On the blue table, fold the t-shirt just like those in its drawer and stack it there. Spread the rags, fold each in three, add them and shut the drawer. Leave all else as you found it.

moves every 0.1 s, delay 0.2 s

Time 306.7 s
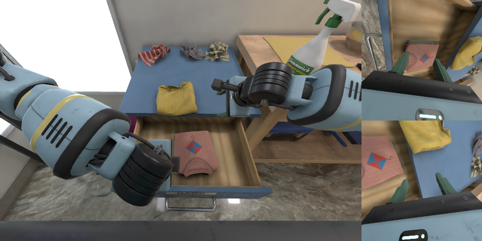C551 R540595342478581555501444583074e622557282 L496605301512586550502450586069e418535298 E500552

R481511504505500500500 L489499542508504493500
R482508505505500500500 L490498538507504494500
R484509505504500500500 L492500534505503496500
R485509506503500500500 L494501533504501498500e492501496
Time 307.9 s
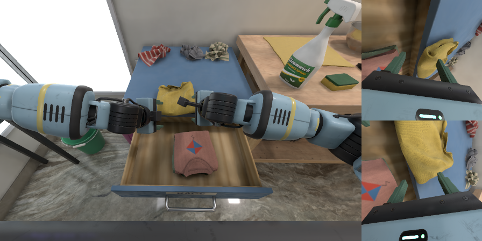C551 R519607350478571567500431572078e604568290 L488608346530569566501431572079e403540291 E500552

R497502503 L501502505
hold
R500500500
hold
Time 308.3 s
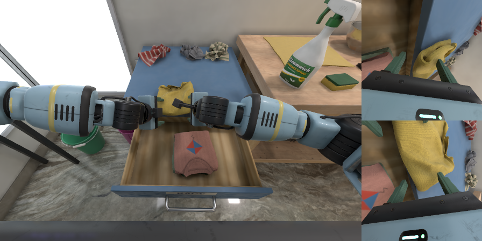C551 R517609352478569569500430571078e602569291 L488609350531568567500430571079e404541292 E500552

hold
R500502500 L500502500
R500505500 L500504500
R500507499 L500506500
R500508499 L500507500
R500509499 L500508500
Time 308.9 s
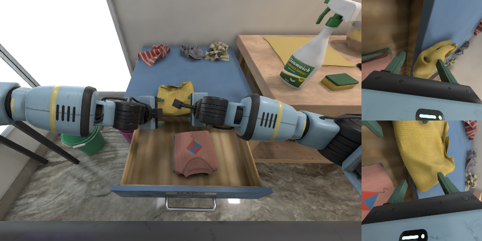C551 R517610352478569569500430571078e602570290 L488610350531568567500430571079e404542292 E500552

R500510499 L500509500
R500509499 L500509500
R500509499e500501499 L500508499
R500507499 L500506500
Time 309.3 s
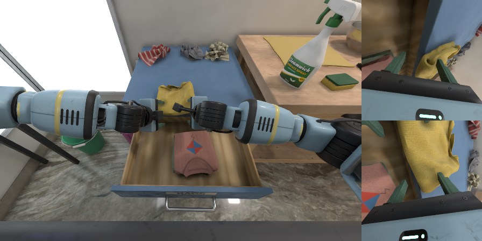C551 R517614352478569569500430571078e602572290 L488613350531568567500430571079e404545292 E500552

R500504500 L500504500
L500503500
R500501500
hold
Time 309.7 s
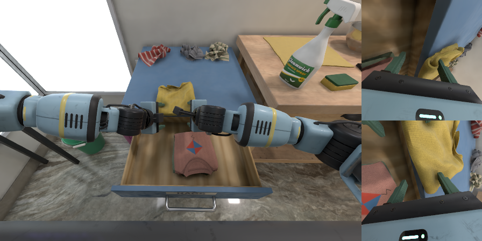C551 R517617351478569569500429571078e602573289 L488616350531568567500430571079e404547292 E500552

hold
R500501498 L500500499
R500501497 L500500498
R500500495 L500500497
R500500494 L500500496
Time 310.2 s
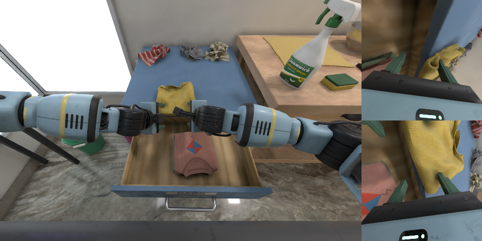C551 R517617351478569569500429571078e602573289 L488616349531568567500430571079e404547292 E500552

R500500494 L500500495
R500500494 L500500495
R500500493 L500501496
R500500493 L500501496
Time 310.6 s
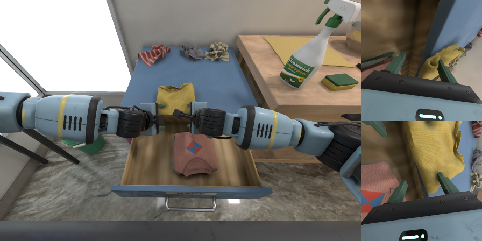C551 R517617349478569569500430571078e602573289 L488616348531568567500430571079e404547292 E500552

R500500494 L500500496
R500500494 L500500496
R500501495 L500500497
R500501496 L500500498
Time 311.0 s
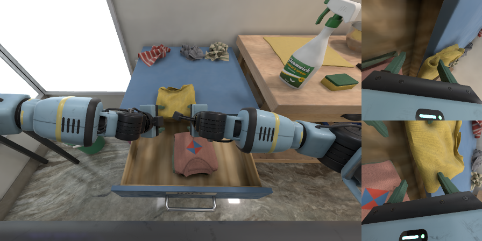C551 R517617346478569569500429571078e603574288 L488616346531568567500430571079e403548291 E500552

L500500499
Le501497501
hold
hold
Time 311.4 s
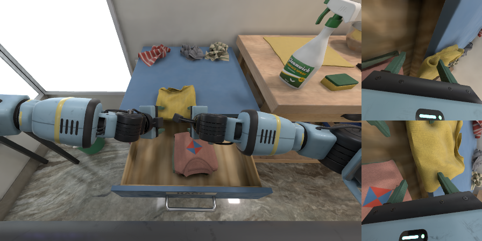C551 R517617344478569569500430571078e603574288 L488616345531568567500430571079e403547291 E500552

hold
R500498500500500500497 L500499500500500500497
R500497501500500500491 L500497501500500500490
R500495502 L500495501
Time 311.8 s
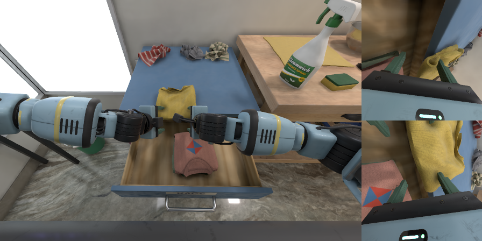C551 R517617344478569569500429571075e603574288 L488616345531568567500430571077e403547291 E500552

R500495502500500500493 L500495501500500500493
R500494502 L500494502
R500494502500500500492 L500494502500500500491
R500494503 L500495502
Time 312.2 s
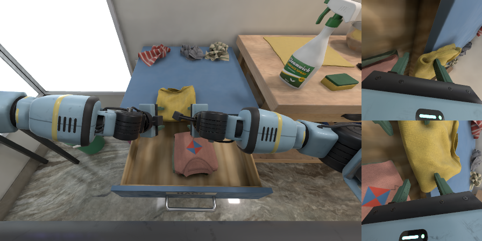C551 R517615345478569569500429571062e603573288 L488614345531567567500429571063e403546291 E500552

R500495504500500500486 L500496502500501500486
R500495504 L500495503
R499496504500500500493 L500495502500500500490
R500497503 L500496502500499500490
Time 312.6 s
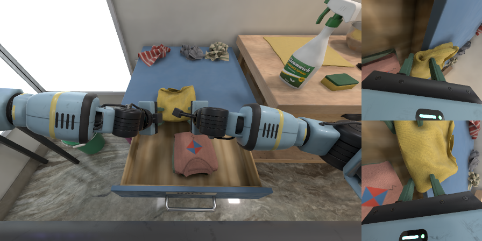C551 R517612346478569569500429571040e603572289 L488612346531567567501429571040e403544291 E500552

R500498503 L500498501500500500503
L500499501
hold
hold
